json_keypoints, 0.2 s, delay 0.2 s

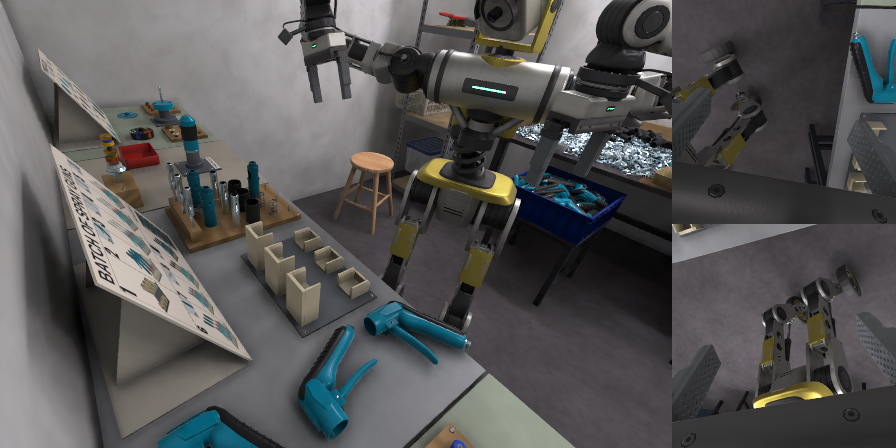R 283 -318 311, 6 31 -95, -40 -86 -31, 110. L 380 170 298, 0 0 -100, 82 -57 0, 110. Base. Camera 994 91 497, -74 -38 -56, -50 86 8
{"right": {"points": [276.2, -355.0, 424.6, 308.8, -261.6, 330.6, 256.9, -374.0, 290.8]}, "left": {"points": [379.9, 169.8, 418.4, 433.2, 132.8, 298.4, 326.6, 207.2, 298.5]}, "base": [0.0, 0.0, 0.000]}

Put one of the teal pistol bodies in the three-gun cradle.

{"right": {"points": [305.9, -343.7, 402.8, 344.0, -241.7, 320.6, 274.3, -339.2, 270.1]}, "left": {"points": [380.0, 169.7, 418.6, 433.4, 132.7, 298.6, 326.8, 207.1, 298.7]}}
